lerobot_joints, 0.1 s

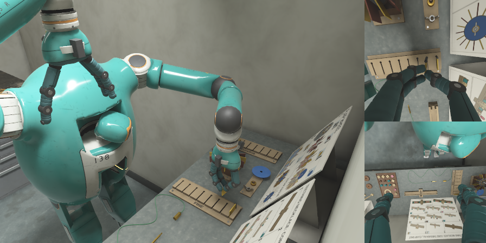R joints 119 63 -45 114 135 -115 5, 270 -140 436, 0 1 -100, 0 100 1, 126, tips 0 -75 146, 12 74 147, -12 74 147. L joints 76 49 -56 100 -101 98 54, 470 149 98, 0 2 -100, 99 -17 0, 0, tips 0 7 144, 12 -6 145, -12 -6 146. Torso joints 472. Base. Camera 742 -399 660, -54 69 -48, 79 61 -2
{"right_j1.pos": 118.9, "right_j2.pos": 63.1, "right_j3.pos": -44.7, "right_j4.pos": 113.9, "right_j5.pos": 134.7, "right_j6.pos": -115.1, "right_j7.pos": 4.8, "right_grip.pos": 100, "right_thumb_x.pos": 0.0, "right_thumb_y.pos": -74.9, "right_thumb_z.pos": 145.6, "right_index_x.pos": 11.5, "right_index_y.pos": 73.6, "right_index_z.pos": 146.7, "right_middle_x.pos": -11.5, "right_middle_y.pos": 73.6, "right_middle_z.pos": 146.7, "left_j1.pos": 76.0, "left_j2.pos": 49.2, "left_j3.pos": -56.1, "left_j4.pos": 100.4, "left_j5.pos": -100.8, "left_j6.pos": 98.5, "left_j7.pos": 54.0, "left_grip.pos": 0, "left_thumb_x.pos": 0.0, "left_thumb_y.pos": 6.9, "left_thumb_z.pos": 144.0, "left_index_x.pos": 11.5, "left_index_y.pos": -6.2, "left_index_z.pos": 145.4, "left_middle_x.pos": -11.5, "left_middle_y.pos": -5.9, "left_middle_z.pos": 145.8, "t1.pos": 472.1, "forward.pos": 0.0, "left.pos": 0.0, "turn_left.pos": 0.0}

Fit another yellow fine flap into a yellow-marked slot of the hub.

{"right_j1.pos": 118.9, "right_j2.pos": 63.1, "right_j3.pos": -44.7, "right_j4.pos": 114.0, "right_j5.pos": 134.7, "right_j6.pos": -115.1, "right_j7.pos": 4.8, "right_grip.pos": 100, "right_thumb_x.pos": 0.0, "right_thumb_y.pos": -74.9, "right_thumb_z.pos": 145.6, "right_index_x.pos": 11.5, "right_index_y.pos": 73.6, "right_index_z.pos": 146.8, "right_middle_x.pos": -11.5, "right_middle_y.pos": 73.6, "right_middle_z.pos": 146.8, "left_j1.pos": 76.6, "left_j2.pos": 56.6, "left_j3.pos": -53.9, "left_j4.pos": 106.4, "left_j5.pos": -96.3, "left_j6.pos": 99.8, "left_j7.pos": 32.3, "left_grip.pos": 0, "left_thumb_x.pos": 0.0, "left_thumb_y.pos": -21.9, "left_thumb_z.pos": 124.0, "left_index_x.pos": 11.5, "left_index_y.pos": 16.1, "left_index_z.pos": 132.2, "left_middle_x.pos": -11.5, "left_middle_y.pos": 17.5, "left_middle_z.pos": 132.5, "t1.pos": 472.1, "forward.pos": -0.1, "left.pos": 0.2, "turn_left.pos": 0.0}
